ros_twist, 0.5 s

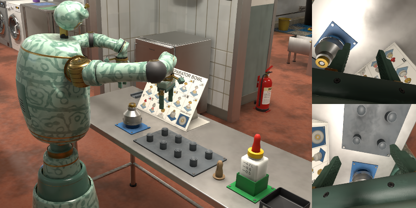R 473 -242 194, 0 1 -100, -81 -58 -1, 97. L 405 116 192, 0 -1 -100, 74 67 0, 52. Base. Camera -401 -1679 873, 46 80 -38, 87 -49 1

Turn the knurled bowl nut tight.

finished: true
